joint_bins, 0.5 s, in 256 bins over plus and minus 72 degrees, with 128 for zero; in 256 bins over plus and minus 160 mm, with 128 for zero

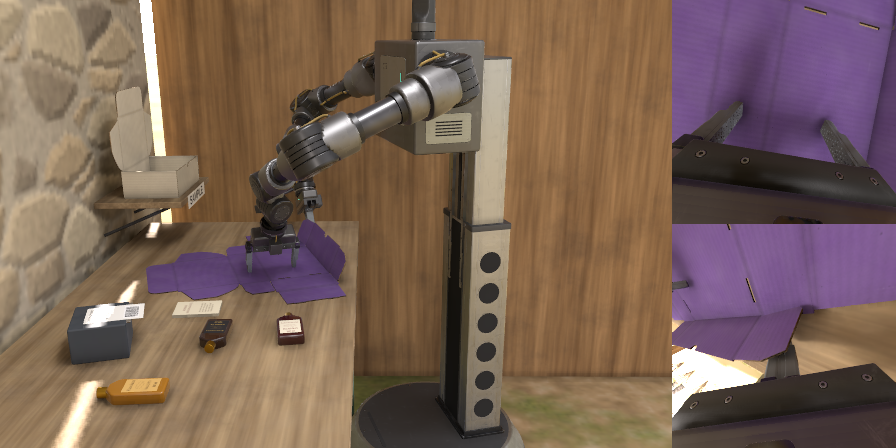R joints 55 57 -98 120 -41 -14 -48, 320 -215 29, -4 50 -87, 7 -86 -50, 0. L joints 72 16 -110 90 -40 -10 -110, 473 10 18, 3 -43 -90, -100 -6 0, 110. Torso joints 820. Base. Camera 654 1681 617, -20 -94 -28, -98 22 -2

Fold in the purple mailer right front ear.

136 120 132 122 119 135 136 1 128 128 128 128 128 128 128 255 128 128 128 128
